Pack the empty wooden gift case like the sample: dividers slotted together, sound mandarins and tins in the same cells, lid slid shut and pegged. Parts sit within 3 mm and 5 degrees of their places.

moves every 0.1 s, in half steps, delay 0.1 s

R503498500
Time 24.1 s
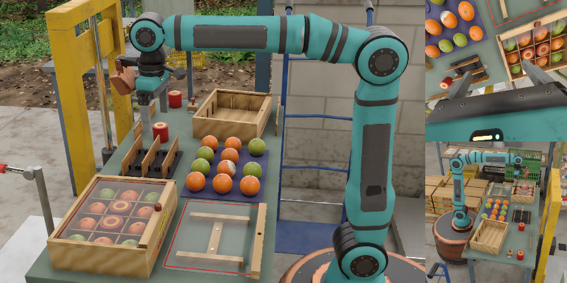C527 R461625535500600500473500404110

B498496500
B492484500
B484470500
B478459500
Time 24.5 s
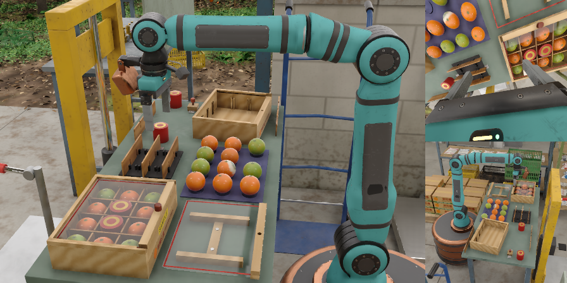C527 R464625538501600500473500404110

B476455500
B478458500
B483467500
B490480500
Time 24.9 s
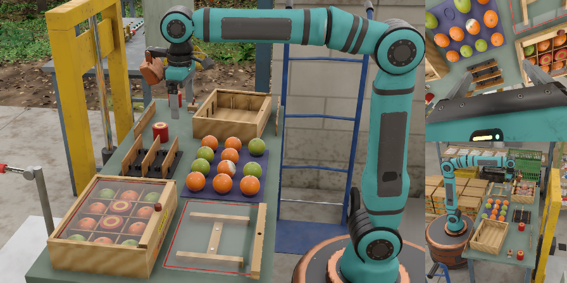C527 R478625552500600500473500404110

hold
hold
hold
hold
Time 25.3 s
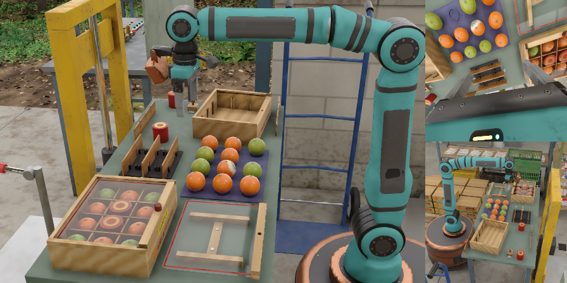C527 R481625556500600500473500404110

hold
hold
hold
R493504523500508500460
R481512547500520500460
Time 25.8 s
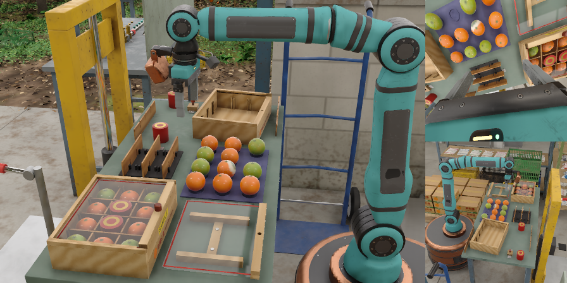C527 R481625556500600500473500404110

R463524583500534500460
R453530606500542500460
R447534626500548500468
R445536632501552502500
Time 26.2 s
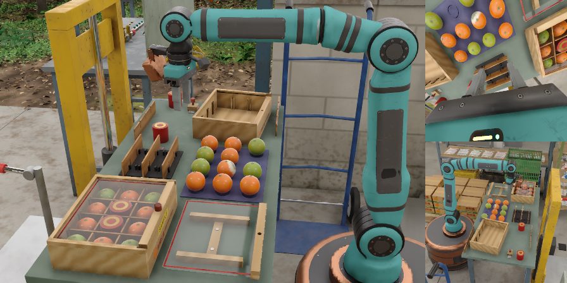C527 R476629568500600500457500410038

R443536634501552502500
R442538632501552502500
R442538632502552499500
R443538634502554499500
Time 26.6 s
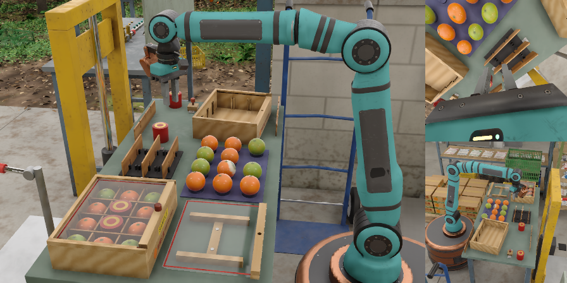C527 R465635592500600499430499428026

R442536635503554500500
R443536634501554502500
R442536632501552502500
R441538630501552502500
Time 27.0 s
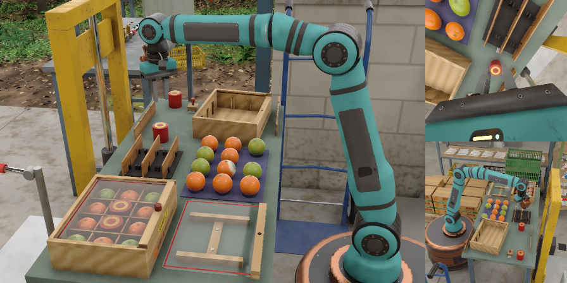C527 R455642616500600499411500455026

R441538630503552500500
R444540628502552499500
R446544621502548499500
R449550612500544500500
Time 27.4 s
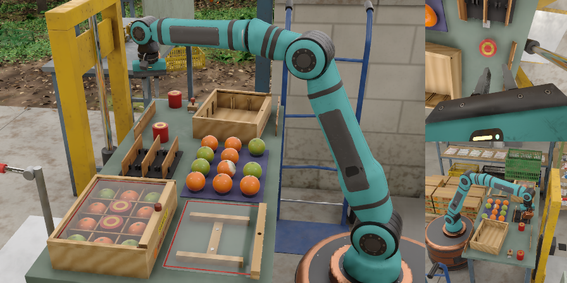C527 R444650639500600500401500486026

R459560594501538502500
R467568575501530502500
R479570549503520500500
R489562526503512500500
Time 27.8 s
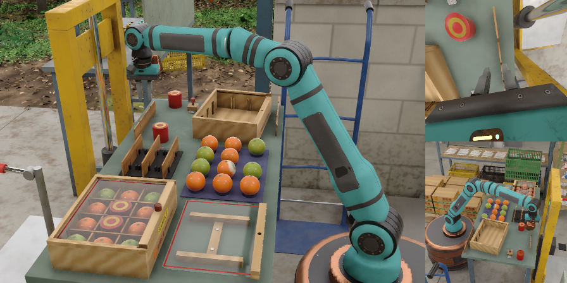C527 R436659656500600499400500509026

R496540508
R501516502500502500500
hold
hold
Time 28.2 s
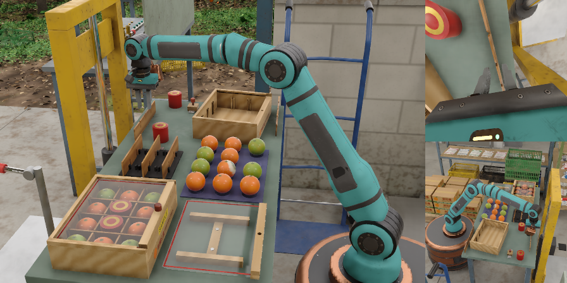C527 R434670661500600500401500517026

hold
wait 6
R502494496
hold
R502494496
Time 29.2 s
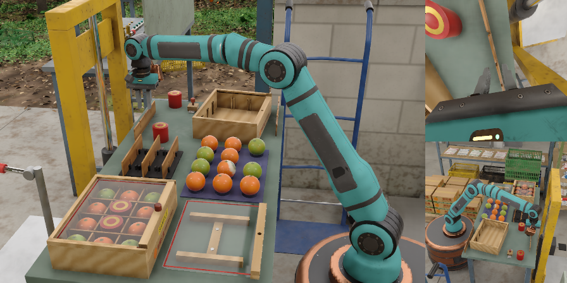C527 R434669661500600500401500517026

hold
hold
R500518497
R500540497
R499554496
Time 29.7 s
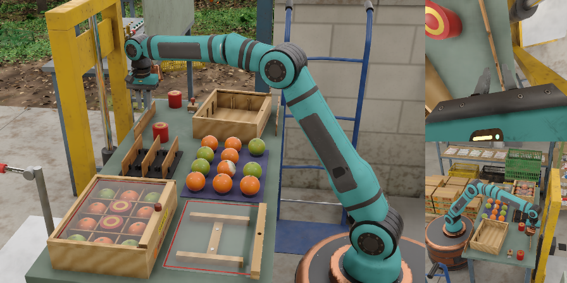C527 R434671661500600500401500517026

R501550494
R502532496
hold
hold
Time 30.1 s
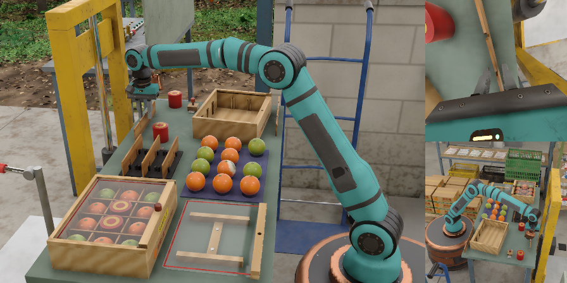C527 R434679661500600500401500517026

hold
R500496497500498500474
hold
hold
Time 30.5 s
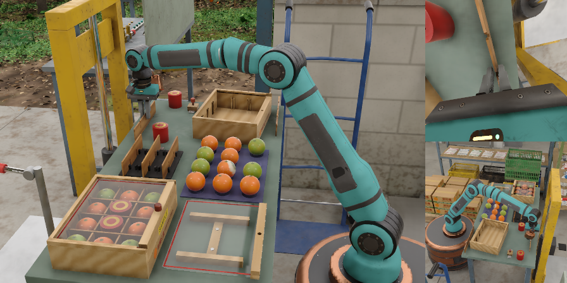C527 R434679661500600500401500516004

hold
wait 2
R502472499
R503444498
R509410498
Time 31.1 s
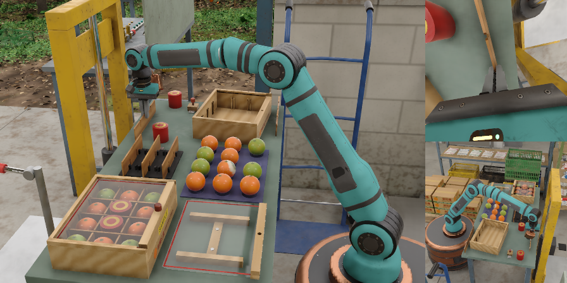C527 R434677661500600500401500516003

R520390497
R543384500
R568392501
R600416502500498500500
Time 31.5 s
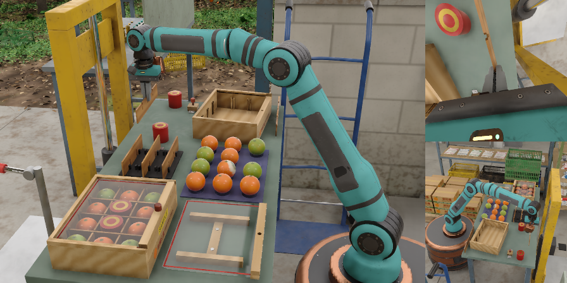C527 R439659661500600500401500516003

R622440502
R638468500500498500500
R645484503500498500500
R647494501500496500500
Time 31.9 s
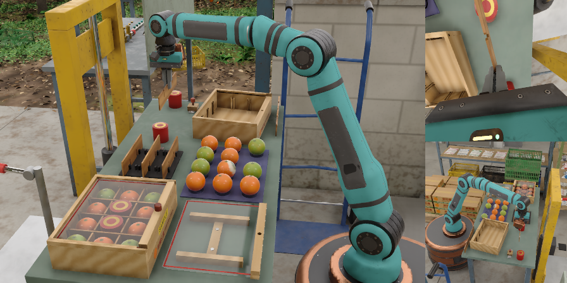C527 R460650662500600500401500515003

R648496503
R645498503
R642502502502498499500
R634508501
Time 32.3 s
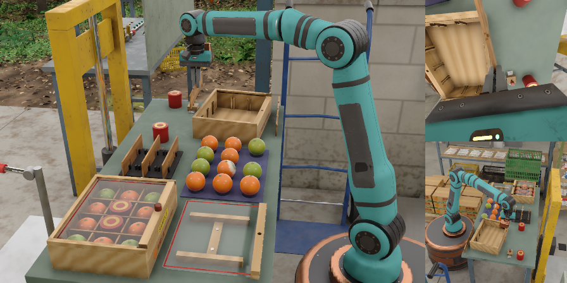C527 R486649663499600499401499513003

R622516502502498499500
R593528500
R563536500499498498500
R532528499
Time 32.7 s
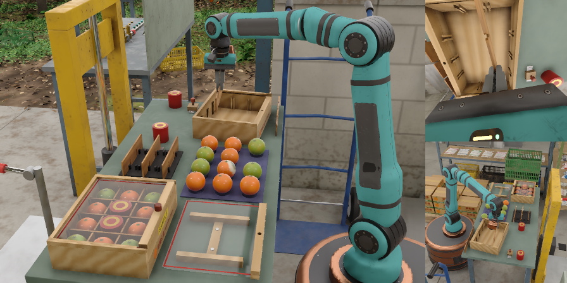C527 R507654663499600500401499512003

hold
hold
hold
hold
hold
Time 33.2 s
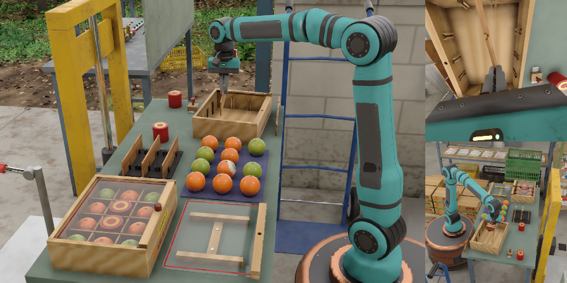C527 R509656663500600499401500511003

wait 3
R503514498501500502500
R503528498501502502500
R502534499501514502500
R502528499500526500500
R502524499500528500500
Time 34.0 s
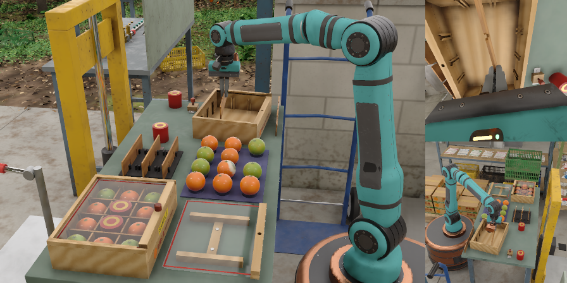C527 R509661663499600500401499514003

R500520497500522500500
R500520497
R500522497
R502530499
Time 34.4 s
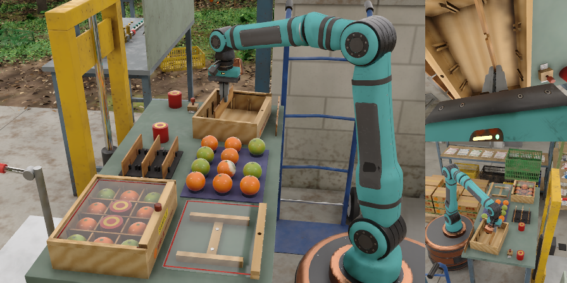C527 R509665663499600499404500528003

R502540499
R502548499
R502550496
R500538497
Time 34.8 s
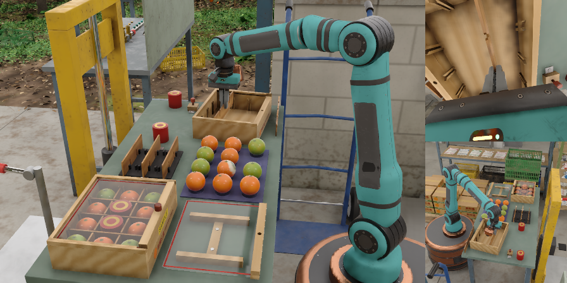C527 R509672663499600499404500528003

R502526496
hold
R502502499
hold
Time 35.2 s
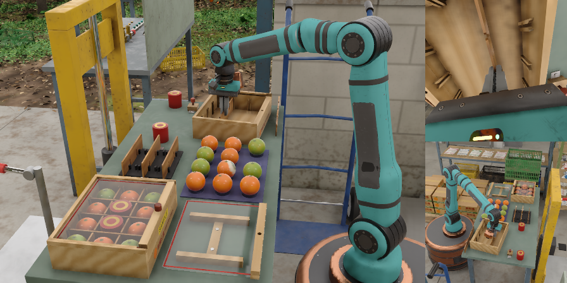C527 R509678663499600500404500528003

hold
hold
R502498499
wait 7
R500498497500500500517
hold
R500500497
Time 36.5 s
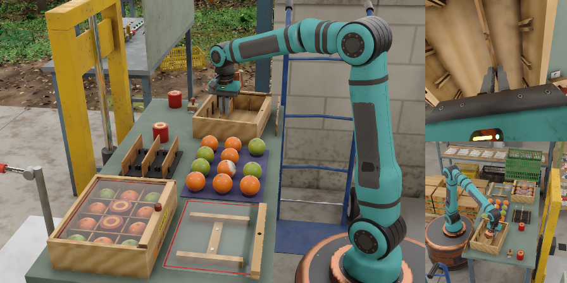C527 R509678663499600499404500528019

hold
R502492499
R502468499
R506440498
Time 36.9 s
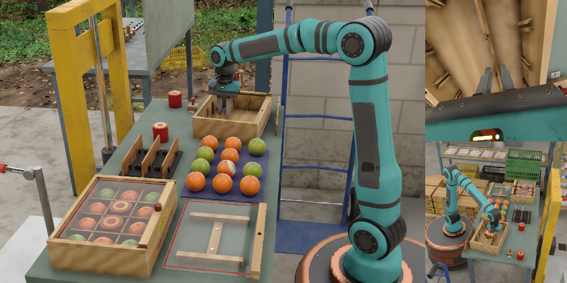C527 R509678663499600499404500528020

R517414499
R538404501501498502500
R576420505501496502500
R613448507502492499500
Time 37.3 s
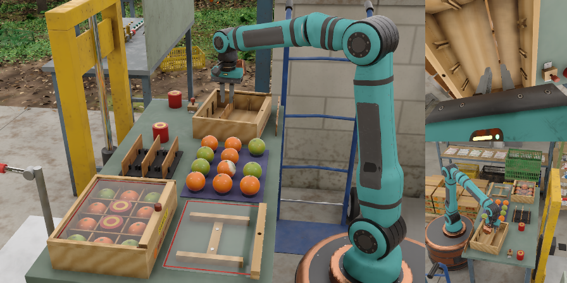C527 R512666664499600500404499528020

R639474507500490497500
R646490510500490497500
R646500510500490500500
R638508510500490500506
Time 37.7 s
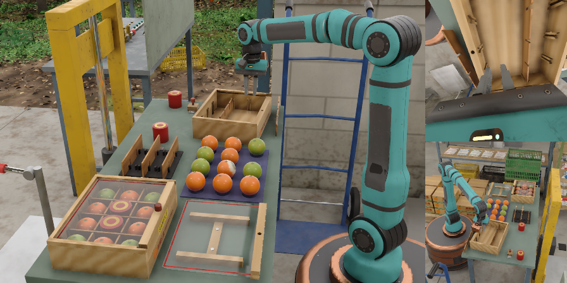C527 R537659666499600500402499522020

R626522507502492499500
R605536506500492497500
R568548504
R534550502
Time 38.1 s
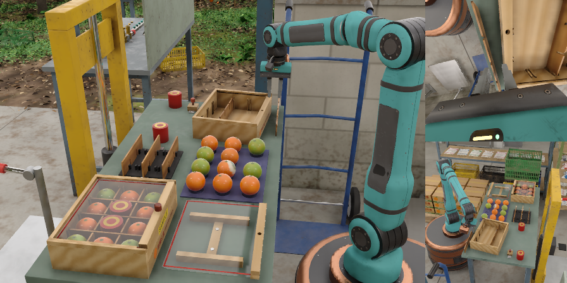C527 R558664667499600500401499517026

R512534499
hold
hold
hold
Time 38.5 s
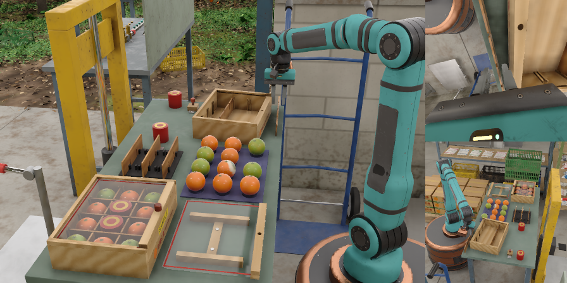C527 R561670667500600499401500516026

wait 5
R502520499
R500540500
R500554500
R500550497
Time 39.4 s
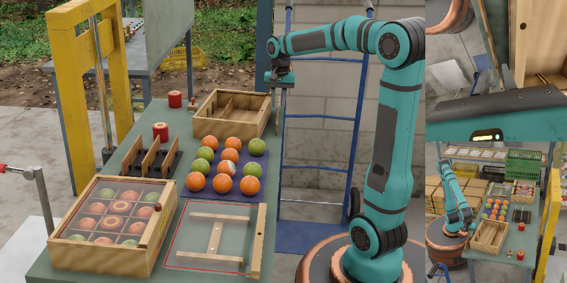C527 R561674668500600500401500516026

R502532496
R502514496
R502502499
hold
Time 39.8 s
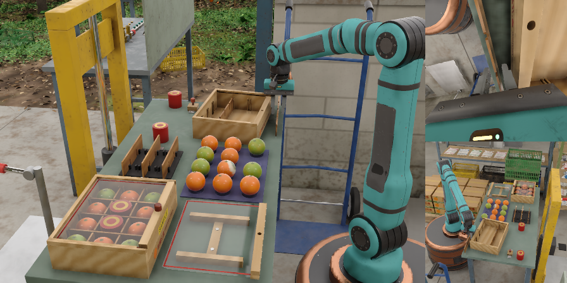C527 R561680667500600499401500516026

R502498499501500502474
hold
hold
hold
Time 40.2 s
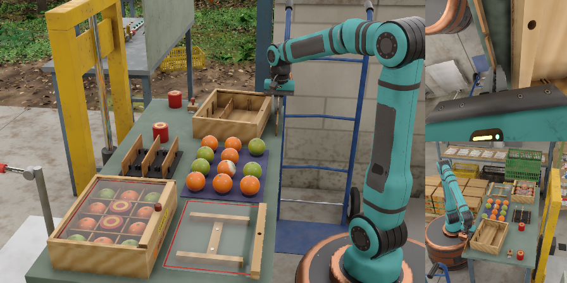C527 R561680667500600500401500516004

hold
hold
R502470499
R502438499
R500402497
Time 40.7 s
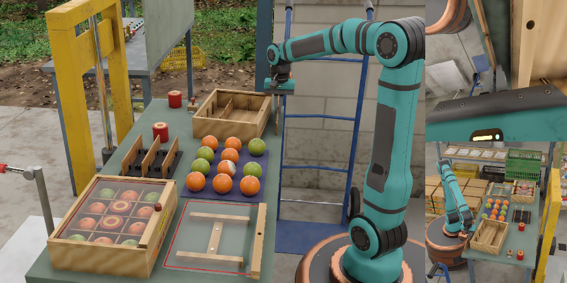C527 R561678668499600500401499516003

R498384497
R477380493
R451390485500498500500
R411422475499496498500
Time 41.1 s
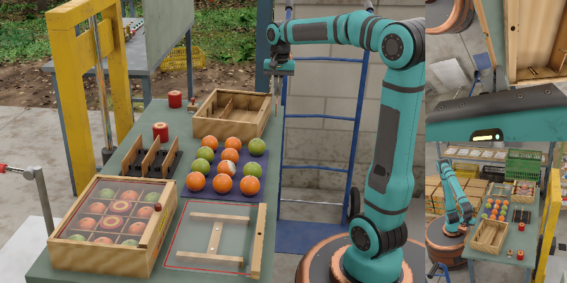C527 R559658667499600500401499516003

R379456466499494498500
R364490463500494500500
R368510462498494501500
R397528470500496503500
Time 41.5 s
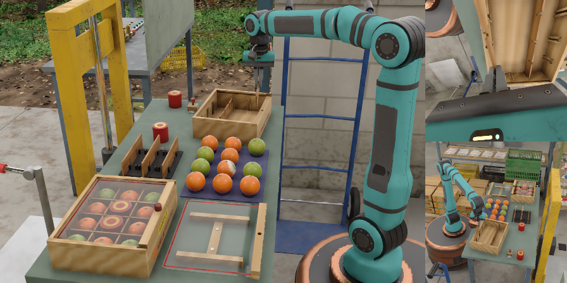C527 R538651662501600500401501513003

R431538479
R466530488500498503500
R487514492
hold
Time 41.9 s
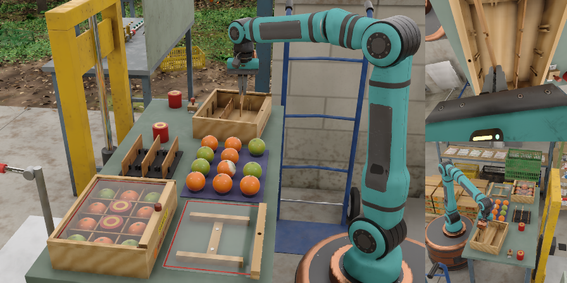C527 R526656659500600500401500511003

hold
hold
R502498499
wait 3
R502514499
R502530499500502500500
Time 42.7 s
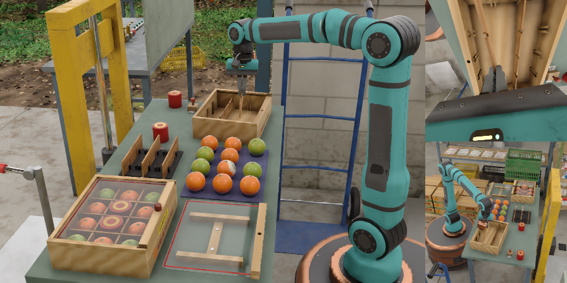C527 R525657659500600500401500511003

R502534499500514500500
R500528497500528500500
R502522496501528502500
R502522496500522500500
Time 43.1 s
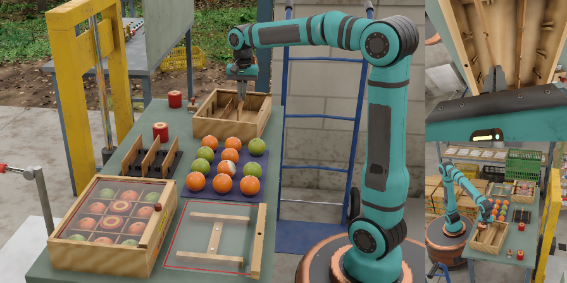C527 R525662659500600500402500519003

R502520499
R502522499
R502530499
R502540496
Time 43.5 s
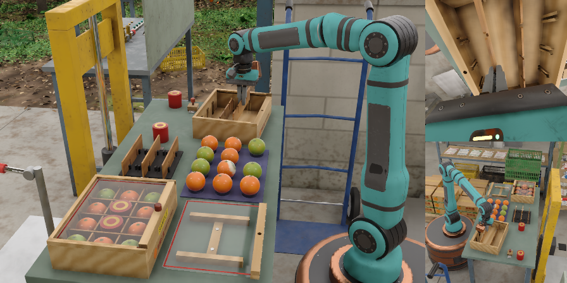C527 R525667659500600499404500528003

R500548497
R500548497
R502538499
R502526499
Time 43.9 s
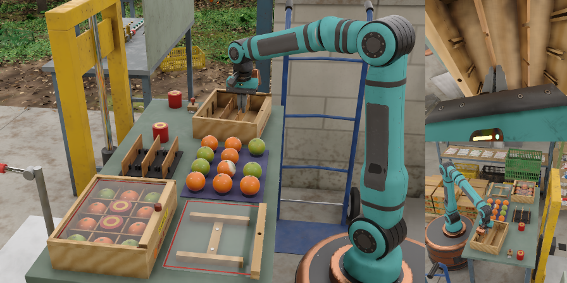C527 R525675659500600499404500528003

hold
hold
hold
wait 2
R500500497502500499517
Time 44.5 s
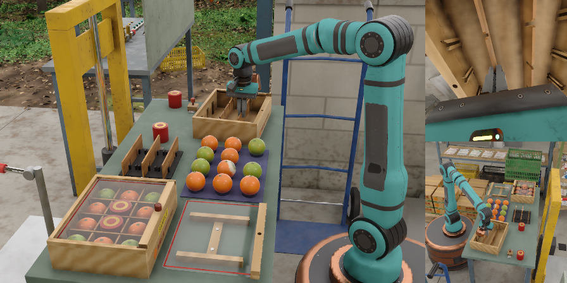C527 R525679659500600499404500528003

hold
R500498497
R502496499501500502500
R502482499
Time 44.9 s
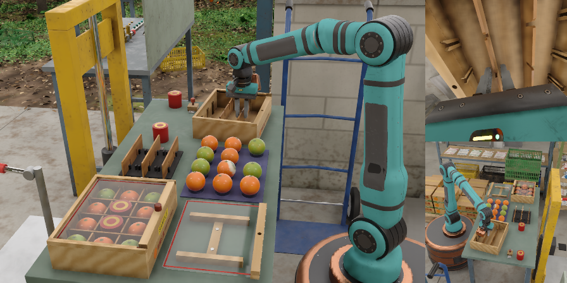C527 R525679659500600500404500528020

R502458499
R497426492
R488402481
R469404456500498500500
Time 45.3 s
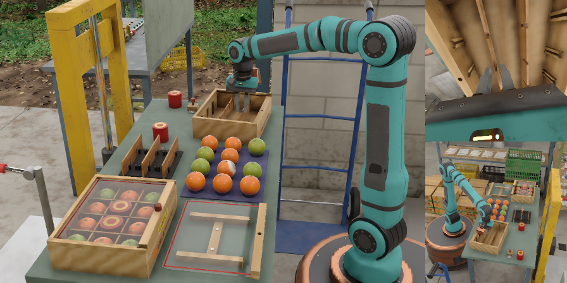C527 R525671658499600500404499528020

R443430425500496500500
R423462398
R410482385500494500500
R406492380
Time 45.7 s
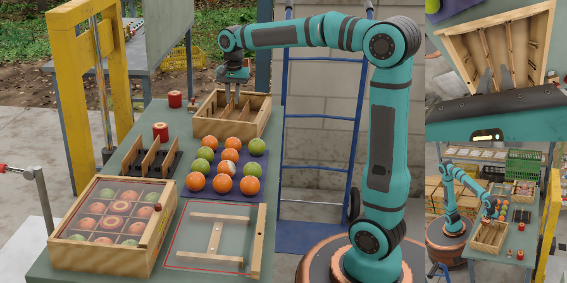C527 R516660648500600501404500526020

R404496377498494501500
R406498376498494501500
R406498376498494501500
R404498377498494501506
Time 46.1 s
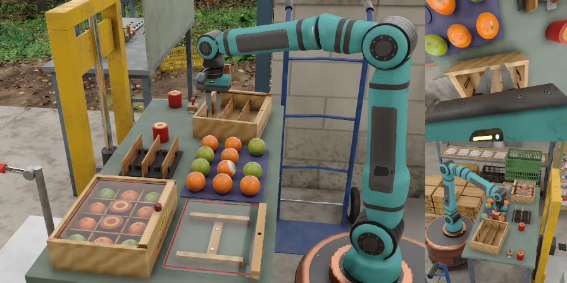C527 R499659626500600501403500523020

R403500375498494501500
R404500377
R406502380498496501500
R411508387498494501500
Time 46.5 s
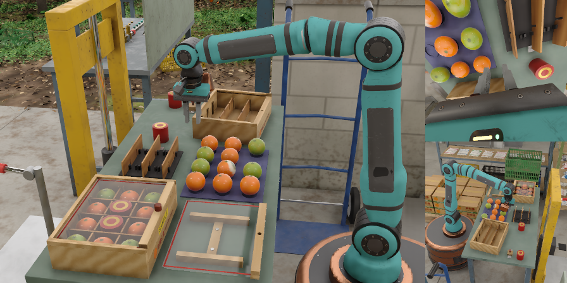C527 R480659602500600501402500520026

R417520395
R433534412498496501500
R453546438
R473544465498498501500
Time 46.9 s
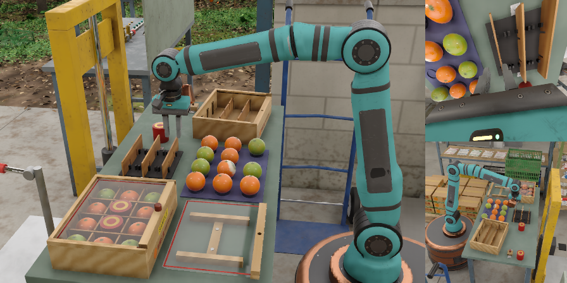C527 R467662586500600501401500517026

hold
hold
hold
hold
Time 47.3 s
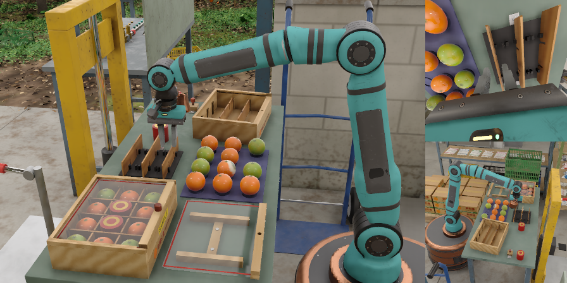C527 R463668581500600500401500516026

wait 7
R501500502
hold
hold
hold
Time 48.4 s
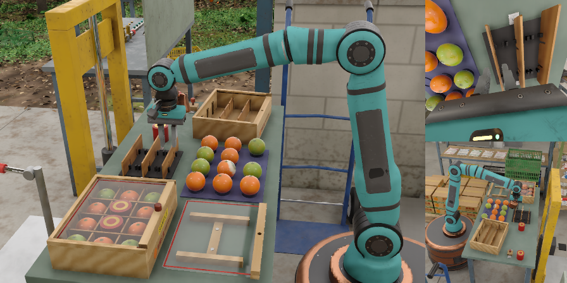C527 R463668582500600500401500516026

R503518500
R501540502
R501554502
R501552502
R503534500
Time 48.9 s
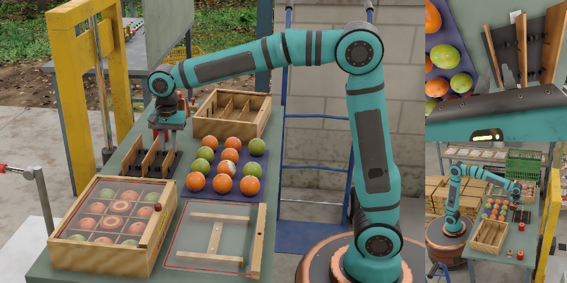C527 R463674582500600500401500516026

hold
hold
R500498500
R500498500500500500474
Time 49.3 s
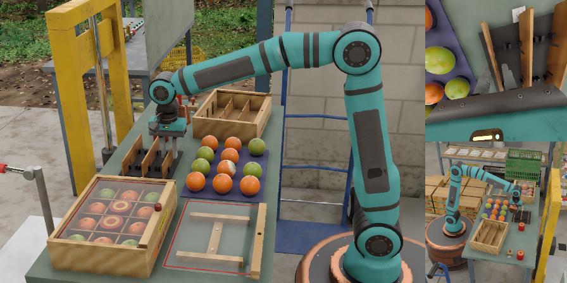C527 R463678582500600500401500516026

hold
hold
hold
hold
